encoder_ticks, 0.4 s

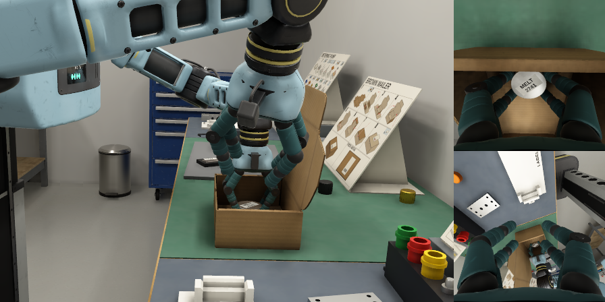R joints 77 69 -65 100 -70 97 45, 444 -276 212, -10 37 -92, -97 16 17, 39, tips 18 -28 131, 19 28 131, -19 28 131, -19 -27 132. L joints 57 37 -73 105 -116 93 71, 431 117 20, 0 0 -100, 99 13 0, 44, tips 19 29 131, 19 -31 131, -19 -28 131, -19 26 131. Torso joints 734. Base. Camera 458 -860 357, -8 97 -22, 99 9 4
2929,2828,1307,3186,1249,3152,2563,39,18,-28,131,19,28,131,-19,28,131,-19,-27,132,2692,2470,1221,3246,727,3102,2856,44,19,29,131,19,-31,131,-19,-28,131,-19,26,131,734,0,0,2048

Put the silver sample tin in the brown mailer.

2929,2827,1307,3186,1249,3152,2563,39,18,-28,131,19,28,131,-19,28,131,-19,-27,131,2691,2471,1221,3247,725,3100,2856,62,19,39,131,19,-40,131,-19,-39,131,-19,38,131,734,0,0,2048
